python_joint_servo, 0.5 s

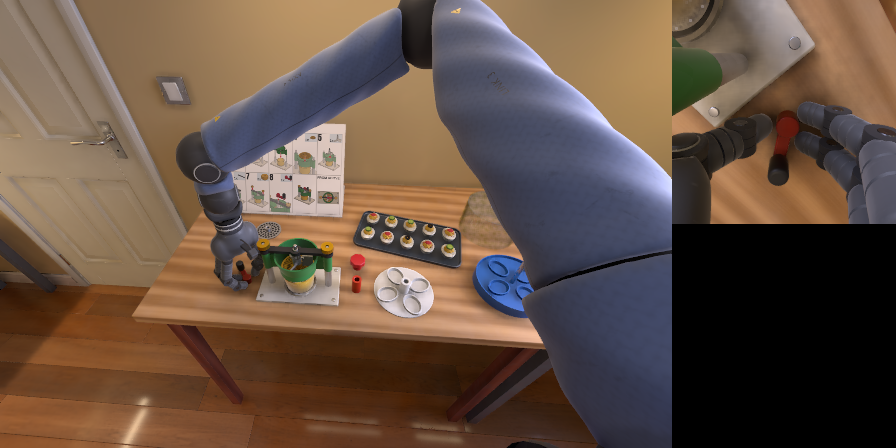R joints 109 4 -115 108 -62 11 68, 627 143 23, 0 0 -100, -56 83 0, 21, tips 0 -22 176, 15 21 177, -15 21 177. Torso joints 658. Base. Camera 140 -16 620, 73 -12 -67, -17 -99 0
arm.servo_j([1.899, 0.077, -2.006, 1.881, -1.090, 0.186, 1.181])
arm.gripper.move(0.021)
arm.move_thumb(0.000, -0.022, 0.176)
arm.move_index(0.015, 0.021, 0.177)
arm.move_middle(-0.015, 0.021, 0.177)
torso.move(0.658)
base.move(0.000, 0.000, 0.000)

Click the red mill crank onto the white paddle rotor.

arm.servo_j([1.899, 0.076, -2.005, 1.881, -1.090, 0.185, 1.181])
arm.gripper.move(0.017)
arm.move_thumb(0.000, -0.021, 0.177)
arm.move_index(0.015, 0.019, 0.178)
arm.move_middle(-0.015, 0.019, 0.178)
